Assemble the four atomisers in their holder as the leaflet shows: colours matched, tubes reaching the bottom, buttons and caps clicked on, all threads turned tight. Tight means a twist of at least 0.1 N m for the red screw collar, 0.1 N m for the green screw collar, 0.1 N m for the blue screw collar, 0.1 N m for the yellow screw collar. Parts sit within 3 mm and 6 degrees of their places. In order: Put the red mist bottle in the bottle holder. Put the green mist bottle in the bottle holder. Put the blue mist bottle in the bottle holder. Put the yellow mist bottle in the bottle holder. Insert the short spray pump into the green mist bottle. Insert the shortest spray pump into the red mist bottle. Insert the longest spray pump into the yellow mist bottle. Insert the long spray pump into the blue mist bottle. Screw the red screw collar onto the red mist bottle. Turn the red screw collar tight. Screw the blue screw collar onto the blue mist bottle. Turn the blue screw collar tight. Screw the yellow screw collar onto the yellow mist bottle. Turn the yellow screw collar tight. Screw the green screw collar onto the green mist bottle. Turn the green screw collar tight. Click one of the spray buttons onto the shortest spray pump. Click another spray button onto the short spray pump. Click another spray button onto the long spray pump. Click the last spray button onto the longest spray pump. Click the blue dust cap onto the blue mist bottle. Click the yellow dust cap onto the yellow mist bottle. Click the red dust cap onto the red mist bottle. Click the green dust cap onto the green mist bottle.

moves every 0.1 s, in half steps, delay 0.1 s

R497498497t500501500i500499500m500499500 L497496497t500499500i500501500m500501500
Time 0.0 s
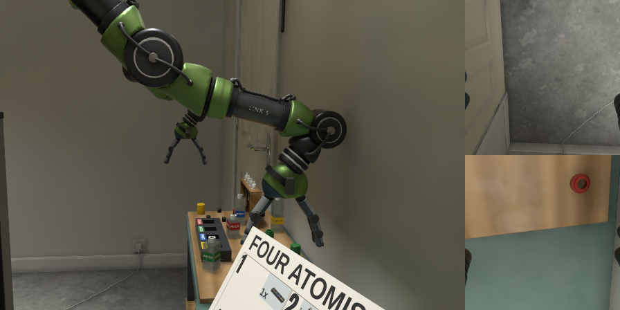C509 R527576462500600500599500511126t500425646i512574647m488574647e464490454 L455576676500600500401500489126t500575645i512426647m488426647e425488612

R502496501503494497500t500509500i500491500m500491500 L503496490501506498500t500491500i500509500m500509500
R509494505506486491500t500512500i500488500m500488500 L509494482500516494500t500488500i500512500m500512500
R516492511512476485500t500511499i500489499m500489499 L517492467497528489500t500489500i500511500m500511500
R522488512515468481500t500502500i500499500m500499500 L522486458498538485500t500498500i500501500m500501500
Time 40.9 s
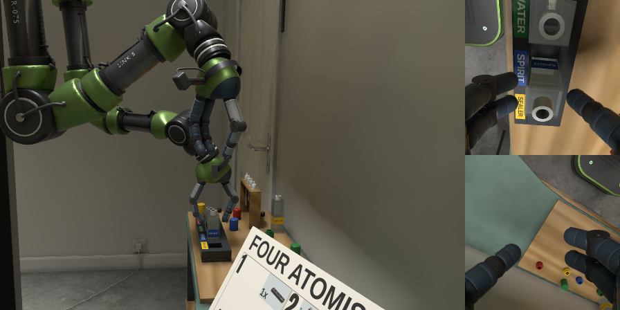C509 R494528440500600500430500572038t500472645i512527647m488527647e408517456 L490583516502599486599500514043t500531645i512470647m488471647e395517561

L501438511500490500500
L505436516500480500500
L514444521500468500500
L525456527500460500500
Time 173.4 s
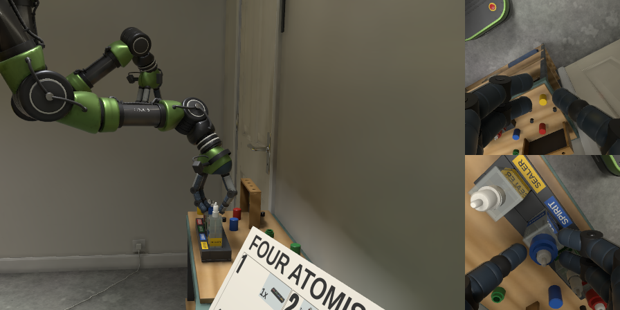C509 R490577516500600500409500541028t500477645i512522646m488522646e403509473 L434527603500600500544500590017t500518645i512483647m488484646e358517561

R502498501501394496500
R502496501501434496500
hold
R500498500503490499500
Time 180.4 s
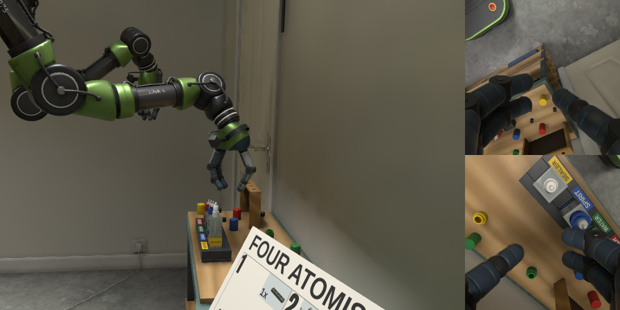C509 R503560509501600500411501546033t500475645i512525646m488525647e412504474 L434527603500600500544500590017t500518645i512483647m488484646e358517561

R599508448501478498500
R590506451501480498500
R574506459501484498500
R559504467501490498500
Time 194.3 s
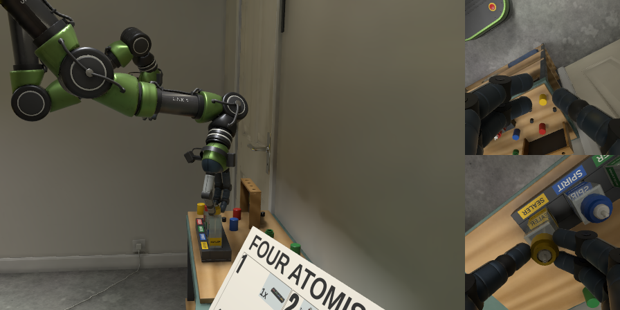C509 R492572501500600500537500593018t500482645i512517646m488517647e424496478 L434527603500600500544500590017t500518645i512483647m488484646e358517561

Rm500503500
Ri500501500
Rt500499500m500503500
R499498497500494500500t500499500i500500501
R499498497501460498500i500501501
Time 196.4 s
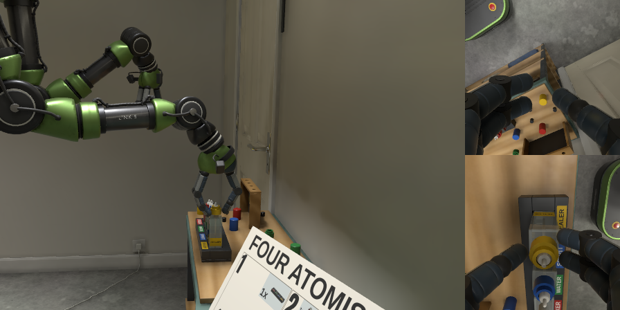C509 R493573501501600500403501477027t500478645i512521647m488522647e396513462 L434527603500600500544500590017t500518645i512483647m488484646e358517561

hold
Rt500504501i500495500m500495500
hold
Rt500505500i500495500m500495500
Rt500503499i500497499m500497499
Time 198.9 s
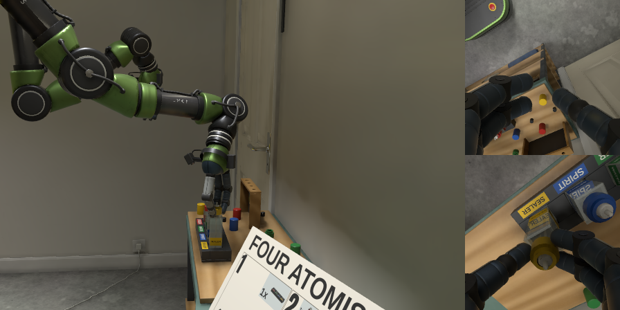C509 R492573501501600500537500593016t500483645i512516646m488517646e423497478 L434527603500600500544500590017t500518645i512483647m488484646e357517561

Rt500506498i500495498m500494498
Rt500502499i500498499m500498499
Rt500499500i500501500m500501500
Rt500498500i500502500m500502500
Rt500497500i500503500m500503500
Ri500503500m500503500
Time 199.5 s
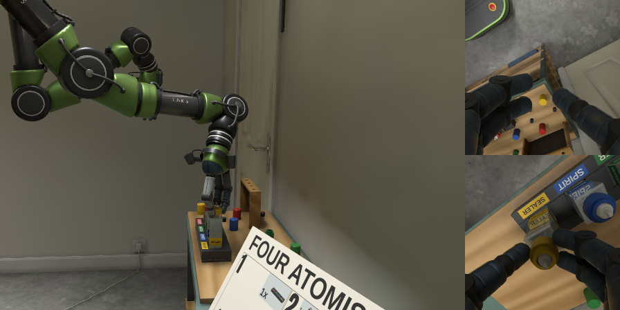C509 R492573501500600500537500593020t500481645i512517646m488518646e424497478 L434527603500600500544500590017t500518645i512483647m488484646e358517561

Rm500502500
hold
R499500497500494500500
R499500497500460500500i500501500
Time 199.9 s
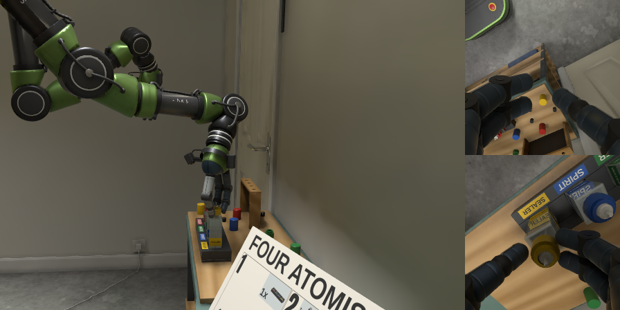C509 R492573501500600500537500593025t500479645i512520646m488521646e424497478 L434527603500600500544500590017t500518645i512483647m488484646e358517561

R498498499500420500500t500499500i500502500
R498498499500392500500
R499496497500382500500m500501500
R499498497499380497500
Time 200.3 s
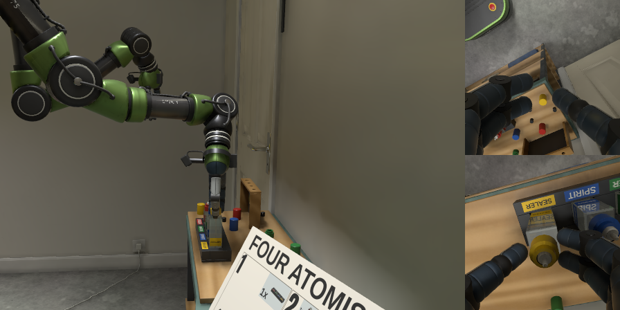C509 R492573501500600501501499600026t500478645i512521646m488521646e418501477 L434527603500600500544500590017t500518645i512483647m488484646e358517561

R499498497499378497500
R499498497499378497500
R498498499499378497500
R498498499501380498500
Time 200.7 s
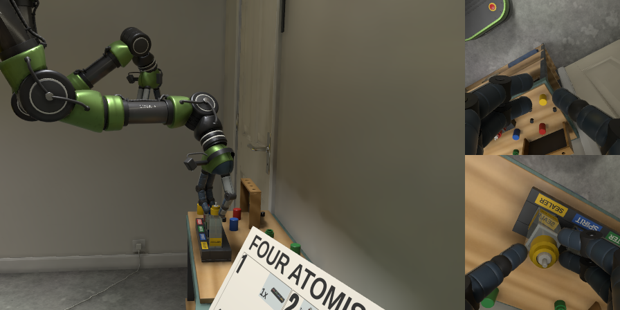C509 R492573501500600500427500569027t500478645i512522646m488522646e406508471 L434527603500600500544500590017t500518645i512483647m488484646e358517561

R498498499501380498500
R499498497501380498500
R499498497501386498500
R501498498501418498500
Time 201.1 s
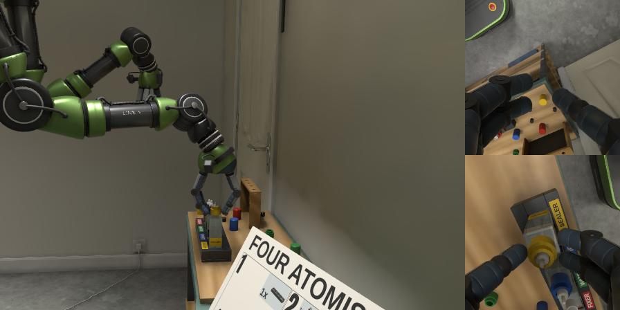C509 R492573501499600500401499513027t500478645i512522646m488522646e398512464 L434527603500600500544500590017t500518645i512483647m488484646e358517561

hold
hold
hold
hold
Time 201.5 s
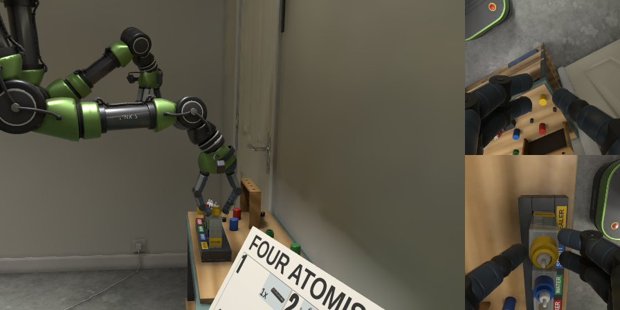C509 R493573501500600500403500477027t500478645i512522646m488522646e396513462 L434527603500600500544500590017t500518645i512483647m488484646e358517561

hold
Rt500504500i500496500m500495500
hold
Rt500504500i500496500m500495500
Rt500501500i500499500m500499500
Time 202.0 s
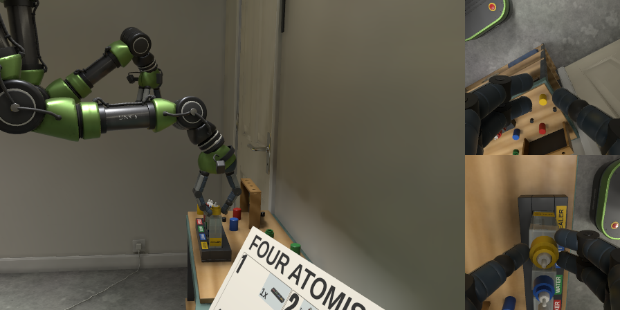C509 R492573501500600500403500477021t500481645i512519646m488518647e396513462 L434527603500600500544500590017t500518645i512483647m488484646e358517561

Rt500504498i500498499m500497498
Rt500505498i500497499m500496498
R498500499500522500500t500503499i500499499m500497499
R496500499500560500500t500503499i500498499m500496499
R497498497500594500500t500505499i500497499m500495499
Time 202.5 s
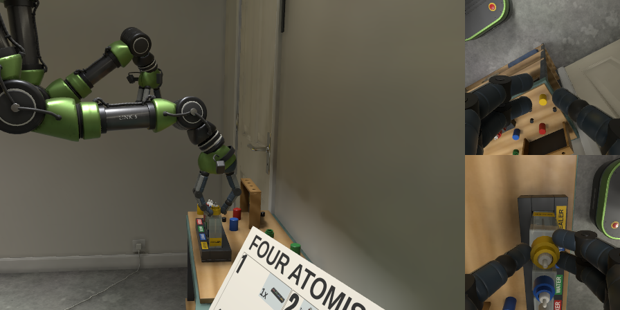C509 R492573501500600500402500480018t500482645i512517646m488518646e396513462 L434527603500600500544500590017t500518645i512483647m488484646e358517561

R499498497501614498500t500506498i500496499m500494498
R501498498501620498500t500507498i500496499m500494498
R500498500501622498500t500507498i500495499m500492498
R501498498498622499500t500508497i500494498
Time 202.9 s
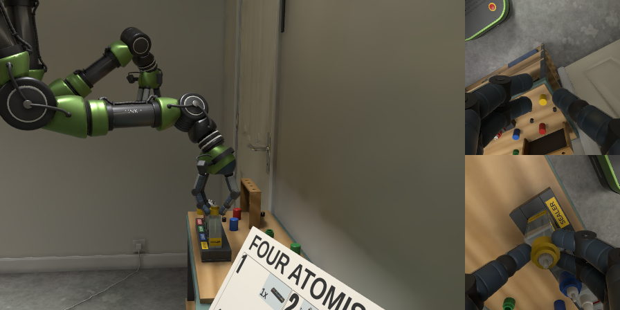C509 R492573501500600501408499539017t500483644i512516645m488518646e400511466 L434527603500600500544500590017t500518645i512483647m488484646e358517561

R499498497498622499500
R499498497498622499500t500509497m500492497
R496498499500622500500
R496498499500622500500
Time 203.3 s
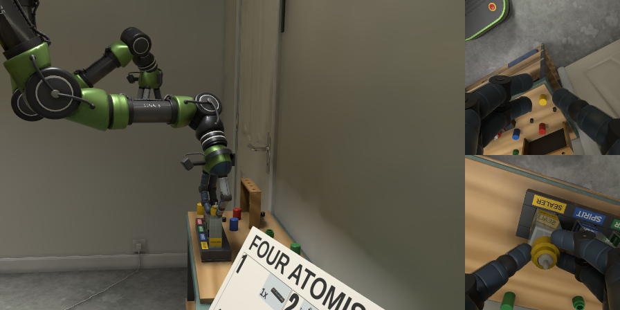C509 R492573501501600501449500586016t500483644i512516645m488517646e410506473 L434527603500600500544500590017t500518645i512483647m488484646e358517561

R496498499499622502500
R497496497499600502500
R497496497499562502500
hold
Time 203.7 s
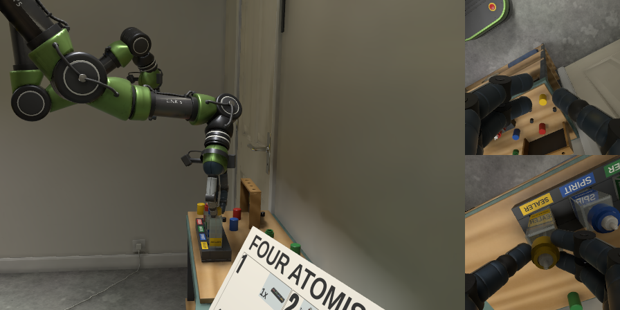C509 R492573501501600500526500597016t500483644i512516645m488517646e421498478 L434527603500600500544500590017t500518645i512483647m488484646e358517561

Rt500505499i500497500m500494499
hold
Rm500494498
Rt500504498i500498499m500495498
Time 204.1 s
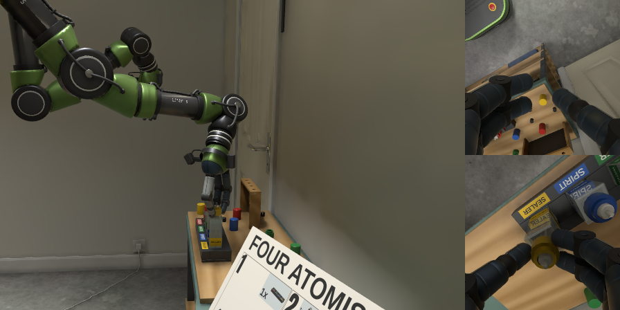C509 R492573501501600499537500593017t500483645i512516646m488517646e423497478 L434527603500600500544500590017t500518645i512483647m488484646e357517561

Rt500502499i500499499m500498499
Rt500499500i500501500m500501500
Rt500498500i500502500m500502500
Rt500497500i500503500m500503500
Ri500503500
hold
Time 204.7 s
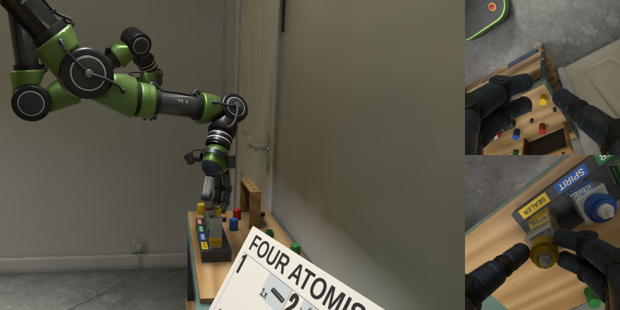C509 R492573501500600500537500593022t500480645i512518646m488520646e423497478 L434527603500600500544500590017t500518645i512483647m488484646e358517561

hold
R498500499500494500500
R500500500502460501500
R500498500500420500500
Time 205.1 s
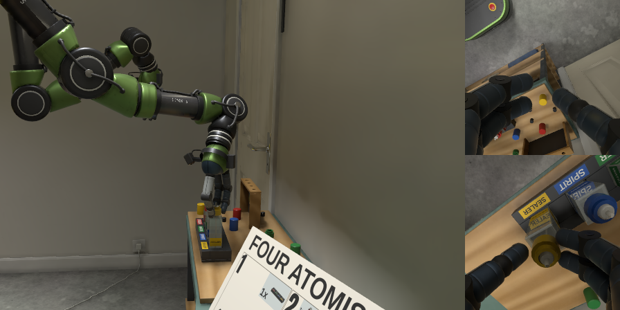C509 R492573501500600500535500594025t500479645i512520646m488521647e423497478 L434527603500600500544500590017t500518645i512483647m488484646e358517561

R499498497500392500500t500499500i500501500
R499496497499382497500
R499498497499380497500m500501500
R499498497499378497500
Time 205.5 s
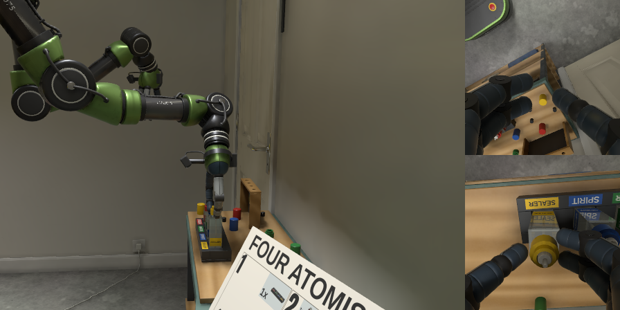C509 R492573501500600501474500597026t500478645i512521646m488521647e415503476 L434527603500600500544500590017t500518645i512483647m488484646e358517561

R499498497498378499500
R498498499500378500500
R498498499501380498500t500499500
R498498499501380498500
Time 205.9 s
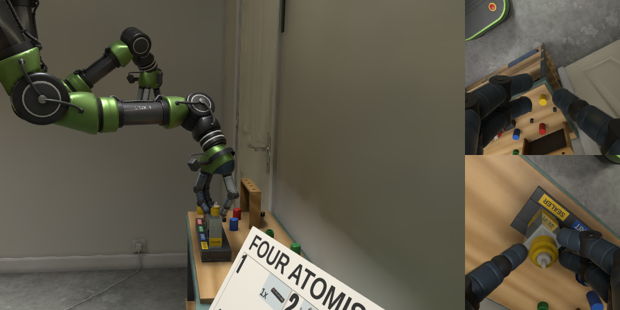C509 R492573501499600500416499555026t500478645i512521646m488522647e404509469 L434527603500600500544500590017t500518645i512483647m488484646e358517561

R499498497501378498500
R501498498501386498500
R501498498501420496500
R503498499501458496500
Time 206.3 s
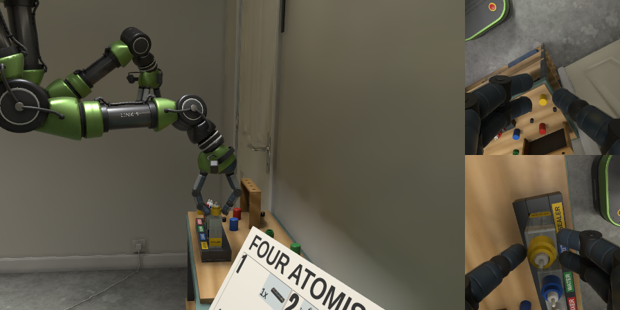C509 R492573501499600499400499495027t500477645i512521646m488522647e397513463 L434527603500600500544500590017t500518645i512483647m488484646e358517561

hold
hold
hold
hold
R496498499t500504500i500496500m500495500
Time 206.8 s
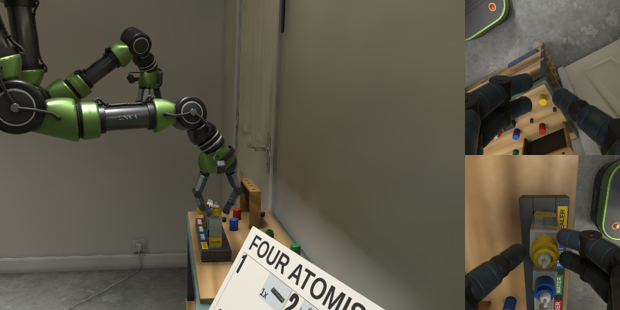C509 R493573501501600500403501477027t500477645i512521646m488522647e396513462 L434527603500600500544500590017t500518645i512483647m488484646e358517561

hold
Rt500504500m500495500
Rt500499500i500501500m500499500
Rt500503499i500499500m500497499
Rt500507498i500496499m500495498
R498500499500522500500t500504499i500498500m500497499
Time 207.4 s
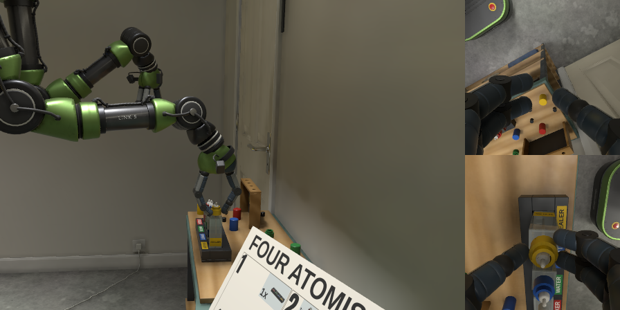C509 R492573501501600500403501477021t500480645i512518646m488518647e396513462 L434527603500600500544500590017t500518645i512483647m488484646e358517561

R498500499502560501500t500503499i500498500m500496499
R499500497500594500500t500504499i500497500m500495499
R499500497500614500500t500505498i500497499m500494498
R499498497500620500500t500506498i500496499m500493498
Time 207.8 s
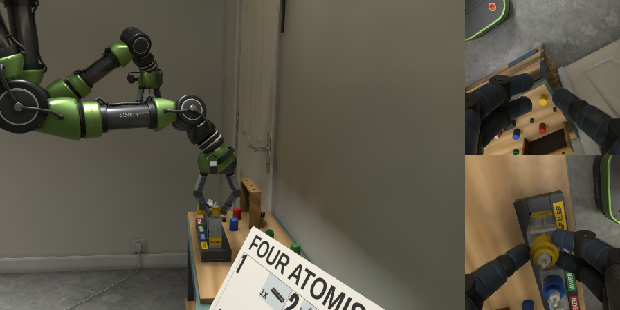C509 R492573501500600500400500505018t500482645i512516646m488517646e397513463 L434527603500600500544500590017t500518645i512483647m488484646e358517561

R499498497501622498500t500507498
R499498497499622497500t500508497i500495498m500492497
R498498499498622499500t500509497
R498498499500622500500i500494498m500491497
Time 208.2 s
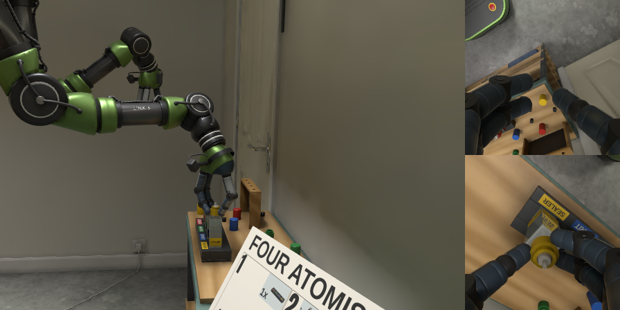C509 R492573501500600501428500569017t500482644i512515646m488517646e404509470 L434527603500600500544500590017t500518645i512483647m488484646e358517561

R498498499500622500500
R499498497499622502500
R497498497499622502500
R497496497499600502500
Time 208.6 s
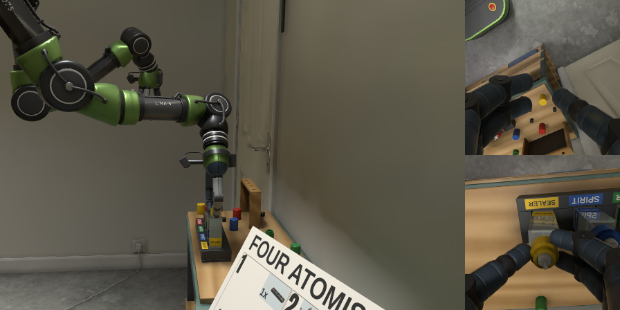C509 R492574501501600501493499600016t500482644i512515646m488517646e416502476 L434527603500600500544500590017t500518645i512483647m488484646e358517561

R497498497499562502500
hold
Rt500505499i500497499m500494498
hold
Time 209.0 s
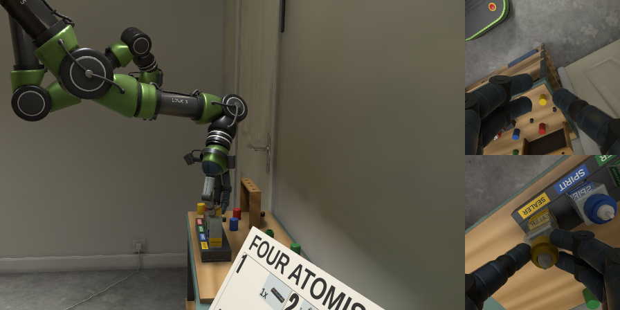C509 R492573501501600500536500593016t500482644i512515646m488517646e423497478 L434527603500600500544500590017t500518645i512483647m488484646e358517561

hold
Rt500505499i500498500m500496499
Rt500502500i500499500m500498500
Rt500499500i500501500m500501500
Rt500498500i500502500m500502500
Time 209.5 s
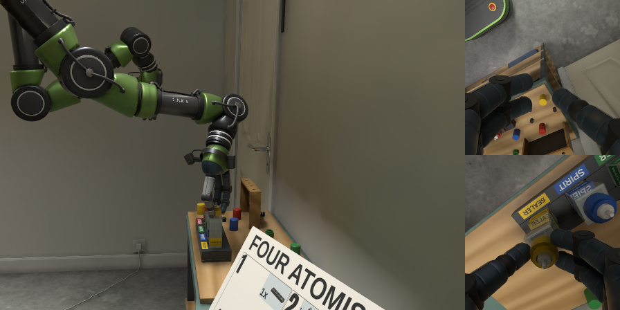C509 R492573501500600500537500593018t500481645i512516646m488518647e424496478 L434527603500600500544500590017t500518645i512483647m488484646e358517561

Rt500497500i500503500m500503500
hold
Rt500499500
hold
R498498499500494500500
R498498499501460498500
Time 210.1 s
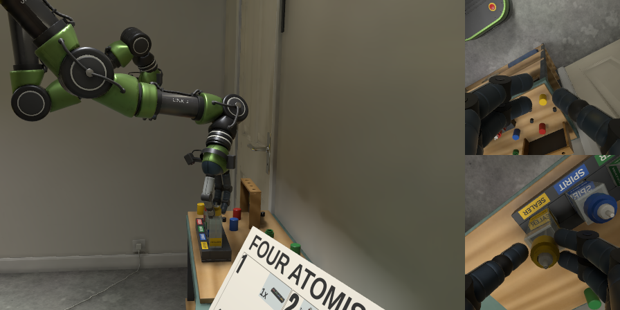C509 R492573501500600500537500593024t500479645i512519646m488520647e424496478 L434527603500600500544500590017t500518645i512483647m488484646e358517561

R498498499501420498500
R499498497500392500500
R499496497498382499500i500501500
R499496497498380499500t500499500i500502500m500501500
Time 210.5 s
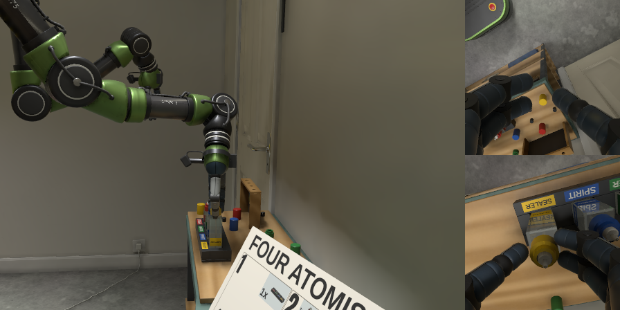C509 R492573501500600501492499600024t500479645i512519646m488520647e418501477 L434527603500600500544500590017t500518645i512483647m488484646e358517561

R499498497499378497500i500502500
R499498497499378497500i500502500
R499498497499378497500
R498498499501380498500
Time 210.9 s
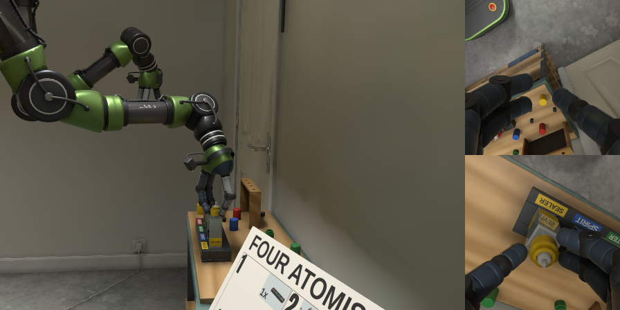C509 R492573501500600500434500575026t500478645i512521646m488521647e406508471 L434527603500600500544500590017t500518645i512483647m488484646e358517561

R498500499500380500500
R498500499501380498500
R500498500501386498500
R501498498501418496500
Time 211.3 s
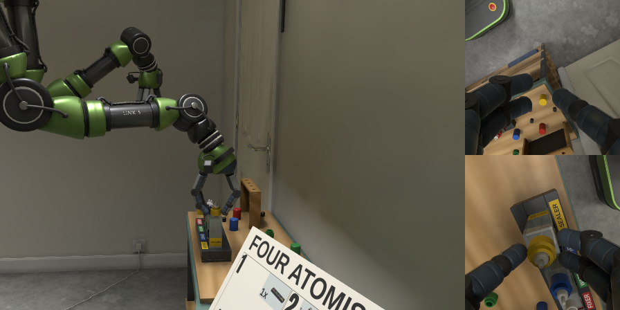C509 R492573501499600499400499504027t500478645i512521646m488521647e398512464 L434527603500600500544500590017t500518645i512483647m488484646e358517561

hold
hold
hold
R498498499
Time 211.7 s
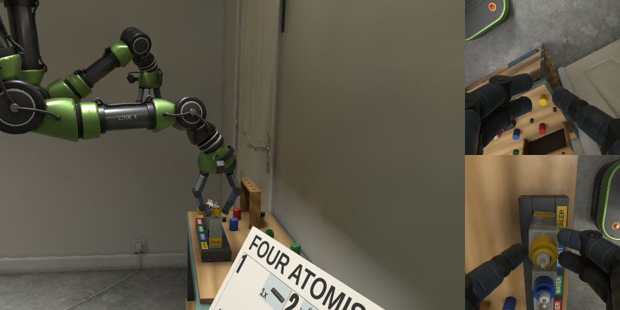C509 R492573501501600500403501477027t500478645i512521646m488521647e396513462 L434527603500600500544500590017t500518645i512483647m488484646e358517561

hold
Rt500505500i500496500m500495500
hold
Rt500505500m500495500
Rt500501499i500501500m500498499
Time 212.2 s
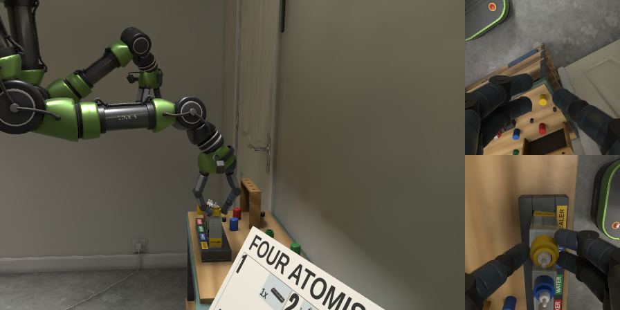C509 R493573501501600500403501477020t500481646i512518646m488518647e396513462 L434527603500600500544500590017t500518645i512483647m488484646e358517561

Rt500504498i500498499m500496498
Rt500508497i500495499m500493498
R498500499500522500500t500509497i500494498m500492497
R497500497500560500500m500491497
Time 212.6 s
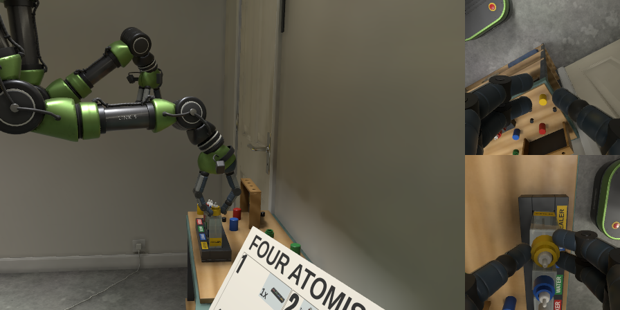C509 R492573501501600500403501478017t500483645i512517646m488518647e396513462 L434527603500600500544500590017t500518645i512483647m488484646e358517561

R497498497500594500500t500506498i500496499m500492498
R499498497500614500500i500497499m500493498
R501498498500620500500
R500498500501622498500t500507498i500496499m500492498
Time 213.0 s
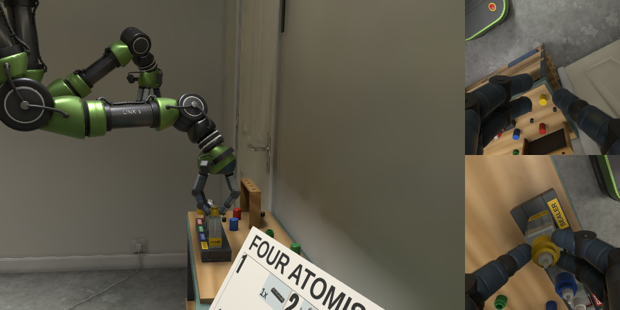C509 R492573501500600500405500531017t500483645i512516646m488518647e398512465 L434527603500600500544500590017t500518645i512483647m488484646e358517561

R500498500501622498500t500509497i500495499m500491497
R498498499498622499500
R499498497500622500500i500494498m500490497
R497498497500622500500
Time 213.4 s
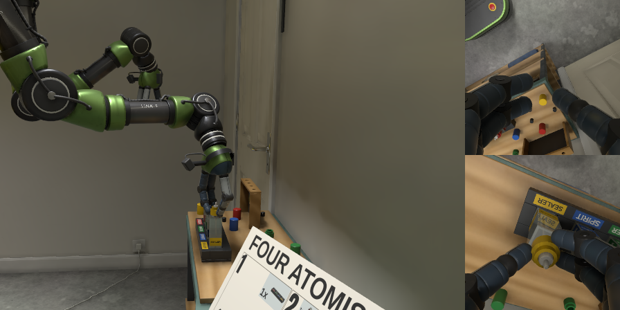C509 R492573501501600501442500581016t500483645i512516646m488517647e407508472 L434527603500600500544500590017t500518645i512483647m488484646e358517561

R497498497499622502500
R496498499499622502500
R497496497499600502500
R497498497499560502500
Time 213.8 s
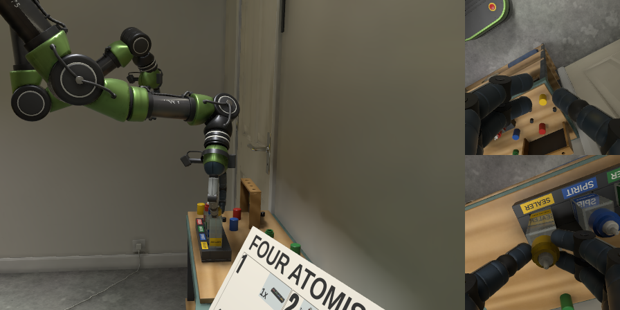C509 R492573501501600500511499599016t500483645i512516646m488517647e419500477 L434527603500600500544500590017t500518645i512483647m488484646e358517561

R497498497499526502500
Rt500506498i500497499m500493497
hold
hold
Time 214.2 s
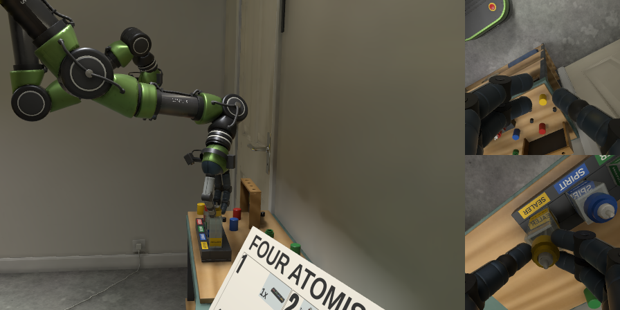C509 R492573501501600500537500593017t500483645i512516646m488517647e423497478 L434527603500600500544500590017t500518645i512483647m488484646e357517561

Rt500504499i500498500m500495499
Rt500501500i500499500m500498500
Rt500499500i500501500m500501500
R498498499t500498500i500502500m500502500
Rt500497500i500503500m500503500
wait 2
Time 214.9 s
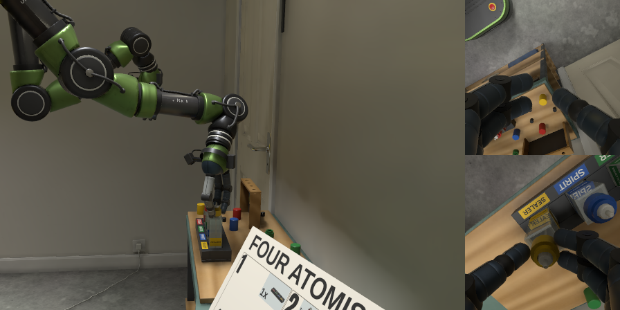C509 R492573501500600500537500593023t500480645i512519646m488520647e424496478 L434527603500600500544500590017t500518645i512483647m488484646e358517561

hold
R499498497500494500500
R499498497500460500500
R498498499500422500500t500499500i500501500
